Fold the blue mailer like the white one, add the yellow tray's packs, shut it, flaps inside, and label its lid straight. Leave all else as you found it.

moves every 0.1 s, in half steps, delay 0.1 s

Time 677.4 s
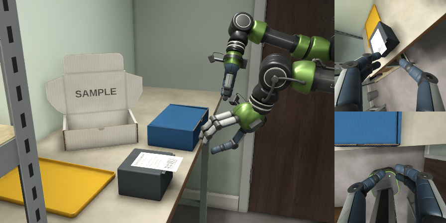C520 R546587537490599508523494597021t500481646i512518646m488519647e636547534 L527594446419559496554577535040t500529646i512472646m488472646e647547420

R391498555499502488500 L486500463479538514500
R393498554499502490500 L486500463479538514500
R393498554499502492500 L489500465479538514500
R395498554499502494500 L487500465477538514500
R393498554498504496500 L486500463477538512500
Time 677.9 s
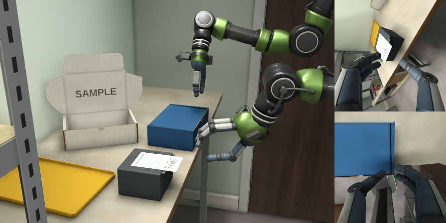C520 R522587549500600507524493597021t500481646i512518646m488519647e608538542 L524594439414550512551585507040t500529646i512472646m488472646e649547421

R400498552498504498500 L487500465479536512500
R431498537 L492500475487526509500
R468498519
hold
R502496500 L504496500498500500500
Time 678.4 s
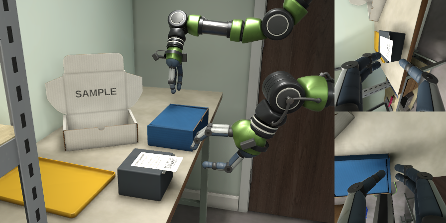C520 R506587557502600506526494596021t500481646i512518646m488519647e593528547 L521594434415546524545589488040t500529646i512472646m488472646e648547422

L504498500
hold
hold
hold
hold
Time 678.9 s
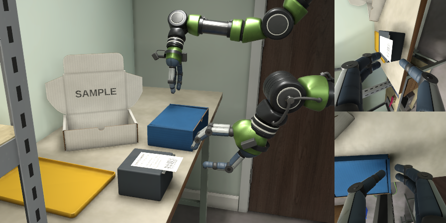C520 R506587557501600506526494596021t500481646i512518646m488519647e593528547 L522594433415547523545588487040t500529646i512472646m488472646e648547422

L500496500
R502498500
hold
hold
L474512506
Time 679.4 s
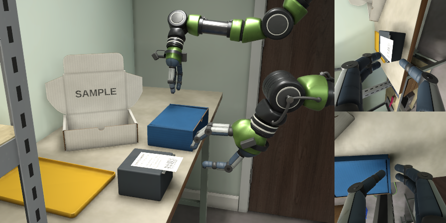C520 R506587557501600506526494596021t500481646i512518646m488519647e593528547 L521594434415547523545588487040t500529646i512472646m488472646e647547422

L449526515
L435532518
L441530516
L451524513
L461520510
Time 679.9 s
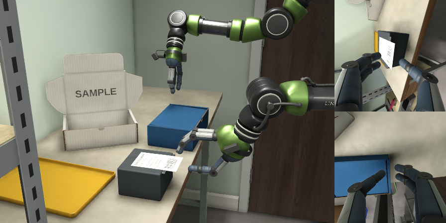C520 R506587557501600506526494596021t500481646i512518646m488519647e593528547 L511599436415547523545588487040t500529646i512472646m488472646e635547422

L476512506
hold
hold
hold
hold
hold
